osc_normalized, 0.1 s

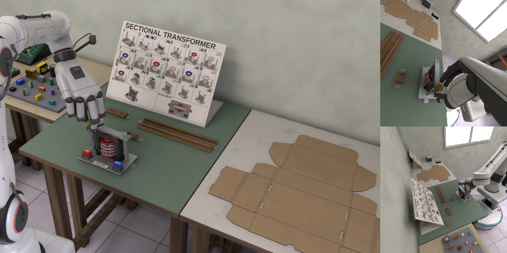R 487 11 128, -2 1 -100, -52 -86 0, 35, tips 21 40 176, 31 99 179, 9 93 178, -14 57 94, -30 55 85. Base. Camera -437 -604 899, 77 24 -58, 33 -94 5

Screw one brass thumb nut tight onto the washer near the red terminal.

[-0.005, 0.001, 0.003, 0.002, -0.002, 0.326, 0.55, 0.000, 0.000, 0.000, -0.004, -0.008, -0.002, 0.000, 0.000, 0.000, 0.000, 0.000, 0.000, 0.000, 0.000, 0.000, -0.003, 0.000, 0.000]
